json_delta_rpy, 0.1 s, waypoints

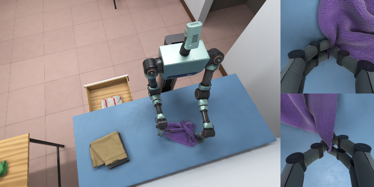R 460 -204 872, 11 1 -99, 89 -44 9, 0, tips 0 -5 146, 12 7 146, -12 6 146. L 563 129 818, 4 -7 -100, -78 -62 1, 1, tips 0 14 145, 12 -3 147, -12 -5 147. Base. Camera 682 -376 2301, -40 3 -91, 16 99 -4

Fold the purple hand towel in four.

{"right": {"position": {"x": 1.0, "y": -0.7, "z": 0.1}, "rotation": {"roll": -0.1, "pitch": -0.1, "yaw": -0.7}, "thumb": {"thumb_x": 0.0, "thumb_y": 27.7, "thumb_z": -18.2}, "index": {"index_x": 0.0, "index_y": -20.6, "index_z": -10.4}, "middle": {"middle_x": 0.0, "middle_y": -20.9, "middle_z": -11.3}}, "left": {"position": {"x": -2.0, "y": 0.0, "z": -5.1}, "rotation": {"roll": -0.2, "pitch": -0.1, "yaw": 0.8}, "grip": 0.00, "thumb": {"thumb_x": 0.0, "thumb_y": -28.0, "thumb_z": -15.0}, "index": {"index_x": 0.0, "index_y": 23.6, "index_z": -13.7}, "middle": {"middle_x": 0.0, "middle_y": 22.4, "middle_z": -12.2}}, "base": {"forward": 0.1, "left": -0.3, "turn_left": 0.0}}
